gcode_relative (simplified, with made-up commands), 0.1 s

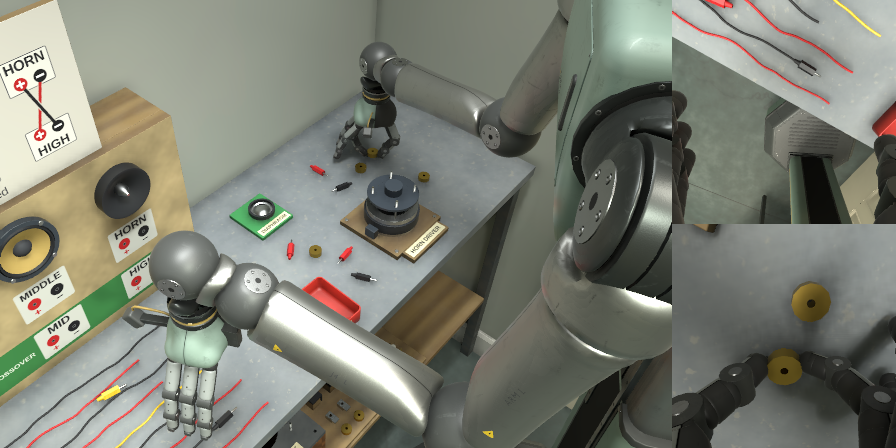R 426 -536 29, 0 0 -100, 100 9 0, 19, tips 0 -19 145, 23 78 145, 0 18 146, -23 79 145. L 501 193 201, 0 0 -100, 0 -100 0, 126, tips 0 76 145, 23 -74 147, 0 -74 147, -23 -74 147. Base. Camera 226 616 1001, 17 -67 -72, -97 -25 1

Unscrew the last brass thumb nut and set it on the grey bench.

T1 G91 G1 X0.5 Y-0.4 Z-3.1 A-0.1 B0.0 C-0.4 S4.7
